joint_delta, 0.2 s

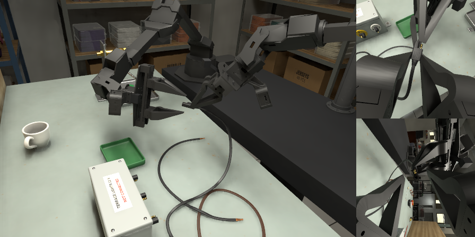R joints 29 53 59 81 103 -36, 400 -57 966, -70 71 -6, -19 -10 98, 40. L joints 66 27 78 149 -45 38, 369 -34 969, 55 -33 -76, -65 -75 -14, 16. Camera 681 414 1256, -43 -74 -52, -87 49 3

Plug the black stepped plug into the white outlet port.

R506498505502493498501 L500500500500500500490
